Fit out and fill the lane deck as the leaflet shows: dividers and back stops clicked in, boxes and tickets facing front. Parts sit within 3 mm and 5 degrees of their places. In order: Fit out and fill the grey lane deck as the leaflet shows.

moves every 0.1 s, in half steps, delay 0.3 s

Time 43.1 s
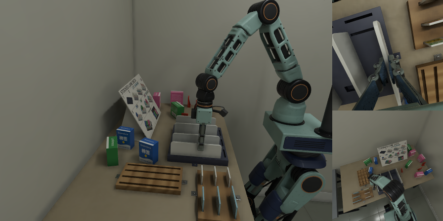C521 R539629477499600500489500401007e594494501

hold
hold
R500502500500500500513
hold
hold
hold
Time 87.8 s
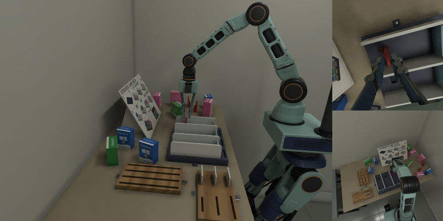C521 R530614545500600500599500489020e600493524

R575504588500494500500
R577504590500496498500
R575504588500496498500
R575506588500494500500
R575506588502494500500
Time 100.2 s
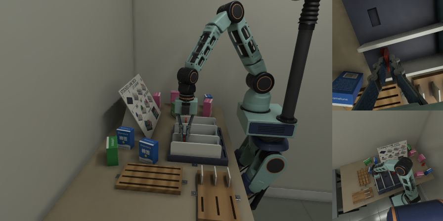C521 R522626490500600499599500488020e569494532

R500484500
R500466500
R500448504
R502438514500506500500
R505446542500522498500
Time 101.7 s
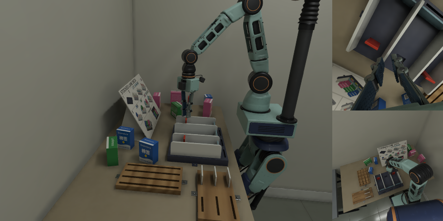C521 R528612537500600499557499418020e593483543

R516506619500560498500
R514506619502562500500
R514506619502562500500
R514504617502560500500
R514506619502562500500
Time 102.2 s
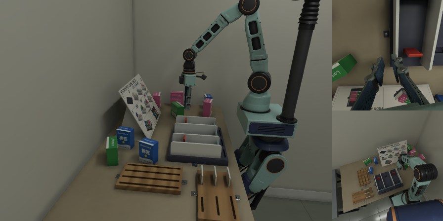C521 R532614570500600499501499400020e593484549

R514506619502562500500
R514506619502562500500
R516506619502560500500
R514506619502560500500
R514504617502562500500
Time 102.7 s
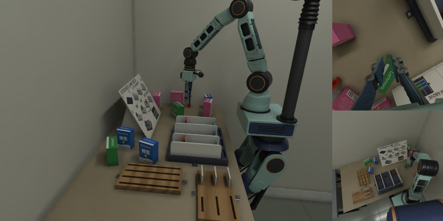C521 R536615602500600499445499416020e587488560

R514506619502562500500
R516506619502562500500
R516506617502560500500
R513506613502558500500
R512506603502554502500
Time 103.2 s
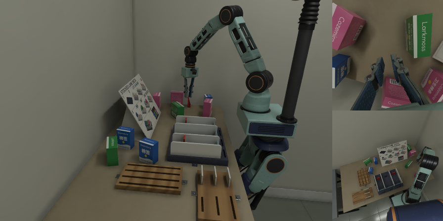C521 R540617635500600499408500461020e578497574

R510504583502542502500
R509502559502530500500
R504502532502518500500
R502500514
hold
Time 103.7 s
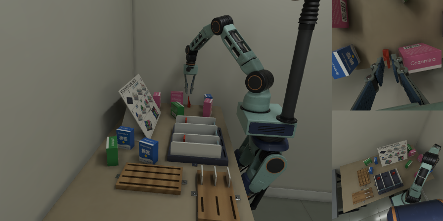C521 R543618660500600500400500504020e573508587

hold
hold
R498512500500504500500
R500524500500506500500
R500538500500508500500
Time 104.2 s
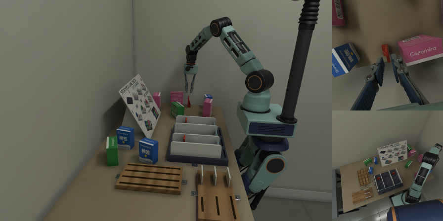C521 R543618661500600500400500507020e572509588

R500546498500508500500
R500544500
R500534500
R500520500
R500510500
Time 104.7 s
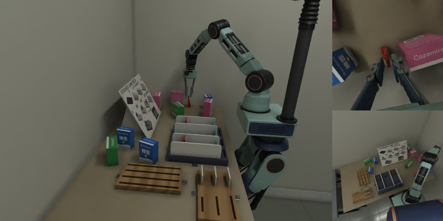C521 R543628661500600500401500513020e570513590

hold
hold
R500500500500500500480
hold
hold
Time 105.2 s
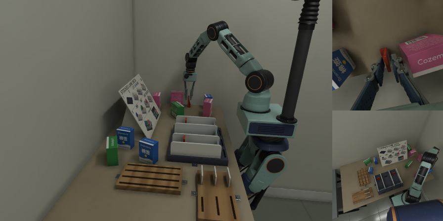C521 R543630661500600500401500513020e569514591

hold
hold
hold
hold
hold
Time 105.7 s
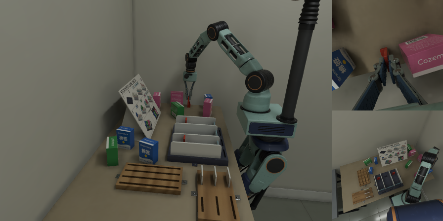C521 R543631661500600500401500513007e569514591

R500484500
R500468500
R500452498
R499440492500496500500
R497426472500482500500
R494424446500466500500
R488442417500448500500
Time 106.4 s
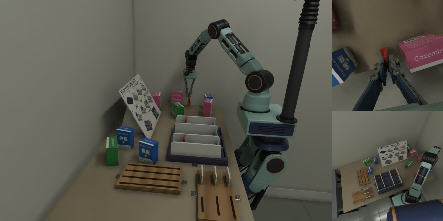C521 R543623661500600501401500513007e572510588

R488466397498436498500
R485480385498430498500
R484484383498428498500
R486486383500426498500
R486486383500428498500
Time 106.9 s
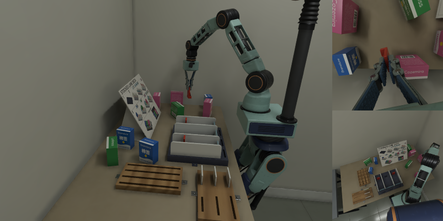C521 R541608641499600501405500470007e581495572

R484486383498428500500
R484486383498428498500
R486486383498426498500
R487486385498428498500
R487484385498428500500
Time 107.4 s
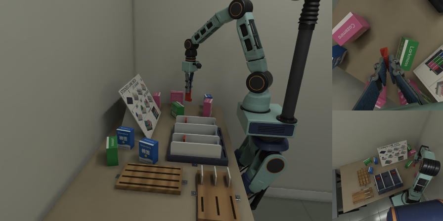C521 R537604610499600501445500416007e591486557

R484486383498428500500
R483486385498430500500
R477486386498430500500
R471486389498428500500
R469486389498430498500
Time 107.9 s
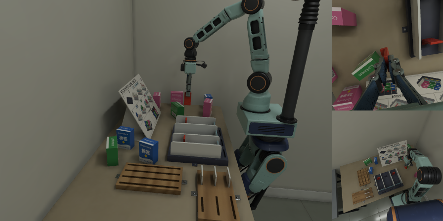C521 R533600578500600500512500401007e601482546

R471486387498430498500
R476486384498430500500
R487486385498432502500
R495488390498434502500
R505500405498440500500
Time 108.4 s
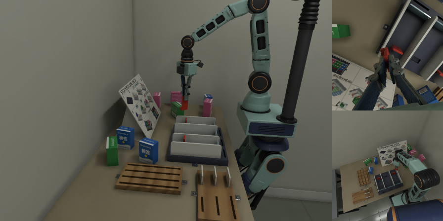C521 R525596547501600500571500430007e600482541

R511516422498450500500
R505546441498462500500
R499574454498472500500
R497588472498484500500
R499582490498494500500
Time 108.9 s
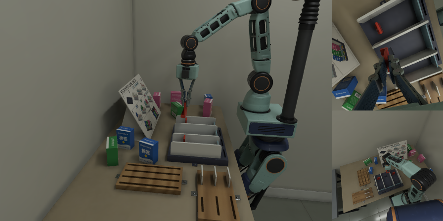C521 R525597521500600500598500478007e597482538

R500566498
R498552500500500502500
R500530500e479508507
R502512502
R500502502
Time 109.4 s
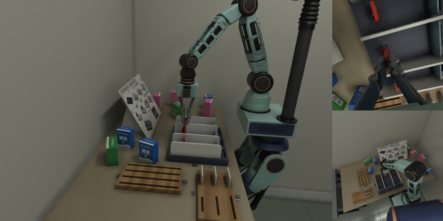C521 R525618516501600499599499489007e582487539

hold
hold
R500502500
R500506500
R500510500
R500510502
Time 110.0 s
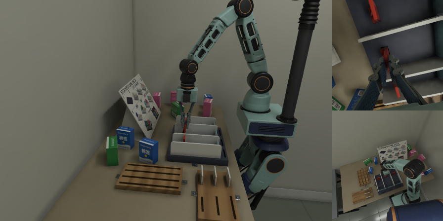C521 R525621516500600500599500489007e581487540

R502510502
R502512500
R500512500
R500512500
R500510500
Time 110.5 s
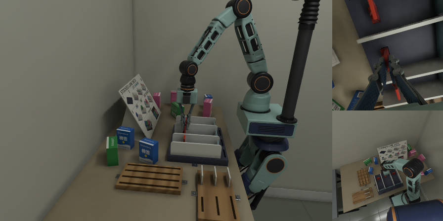C521 R525623516500600499599500489007e579488540

R500510500
R500512500
R500514500
R500518500
hold
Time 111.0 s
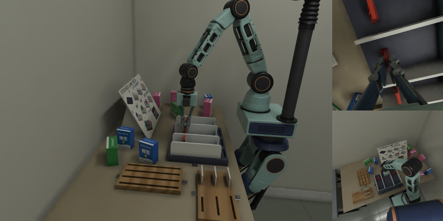C521 R525626516500600500599500489007e577489539

R498500500
hold
hold
hold
hold
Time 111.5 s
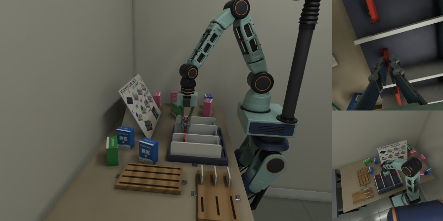C521 R525626516500600500599500489007e577489539

hold
R500500500
R500500500500500500513
hold
hold
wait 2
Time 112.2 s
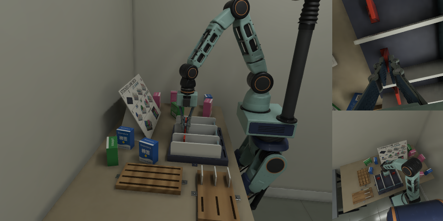C521 R525626516500600500599500489014e577489539

hold
R500486500
R500470500
R500452500
R492442501500500500509
R467446496500502500500
